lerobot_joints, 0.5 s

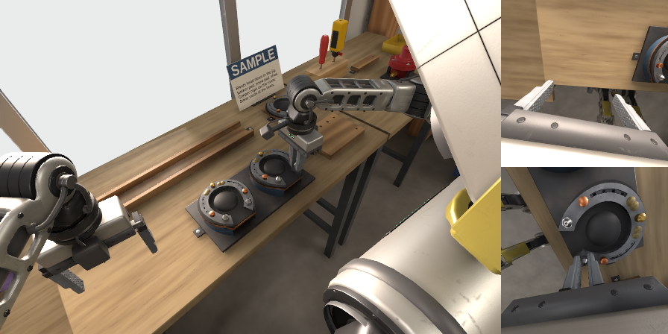R joints 71 32 -72 104 -104 101 159, 427 -111 71, 0 0 -100, 100 -3 0, 13. L joints 98 78 -85 117 -83 100 -142, 361 343 167, 0 0 -100, -3 -100 0, 110. Torso joints 405. Base. Camera 62 246 582, 60 -35 -72, -56 -83 -6
{"right_j1.pos": 70.8, "right_j2.pos": 32.4, "right_j3.pos": -71.7, "right_j4.pos": 103.7, "right_j5.pos": -104.3, "right_j6.pos": 100.9, "right_j7.pos": 158.8, "right_grip.pos": 12, "left_j1.pos": 98.0, "left_j2.pos": 77.8, "left_j3.pos": -85.4, "left_j4.pos": 116.8, "left_j5.pos": -82.7, "left_j6.pos": 100.5, "left_j7.pos": -142.1, "left_grip.pos": 100, "t1.pos": 405.4, "forward.pos": 0.0, "left.pos": 0.0, "turn_left.pos": 0.0}

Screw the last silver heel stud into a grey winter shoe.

{"right_j1.pos": 70.7, "right_j2.pos": 32.7, "right_j3.pos": -71.6, "right_j4.pos": 104.0, "right_j5.pos": -104.3, "right_j6.pos": 100.9, "right_j7.pos": 159.6, "right_grip.pos": 25, "left_j1.pos": 98.0, "left_j2.pos": 77.8, "left_j3.pos": -85.4, "left_j4.pos": 116.8, "left_j5.pos": -82.7, "left_j6.pos": 100.5, "left_j7.pos": -142.1, "left_grip.pos": 100, "t1.pos": 405.3, "forward.pos": -0.1, "left.pos": 0.0, "turn_left.pos": 0.0}
